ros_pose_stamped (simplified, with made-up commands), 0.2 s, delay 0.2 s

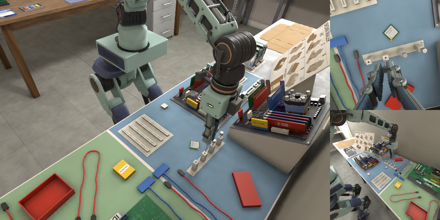R 595 -195 131, 0 0 -100, -1 100 0, 10. Base. Camera 771 -612 630, -47 55 -69, 73 68 5
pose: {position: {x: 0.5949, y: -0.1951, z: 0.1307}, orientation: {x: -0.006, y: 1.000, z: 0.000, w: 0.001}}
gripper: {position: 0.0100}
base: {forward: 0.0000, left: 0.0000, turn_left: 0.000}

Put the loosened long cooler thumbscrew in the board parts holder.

pose: {position: {x: 0.5937, y: -0.1947, z: 0.1256}, orientation: {x: -0.001, y: 1.000, z: 0.000, w: 0.004}}
gripper: {position: 0.0000}
base: {forward: 0.0000, left: 0.0002, turn_left: 0.000}
